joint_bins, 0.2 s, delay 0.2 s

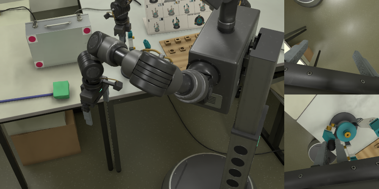R joints 104 17 -118 79 -69 17 -38, 605 -191 246, 0 0 -100, 16 -99 0, 19. L joints -3 135 13 122 -68 41 137, 359 456 483, 0 0 -100, 0 100 0, 110. Torso joints 769. Base. Camera -198 1213 1494, 31 -63 -71, -91 -42 -3

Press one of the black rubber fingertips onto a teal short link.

126 126 127 124 128 129 126 1 127 128 128 127 128 128 128 255 128 128 128 128
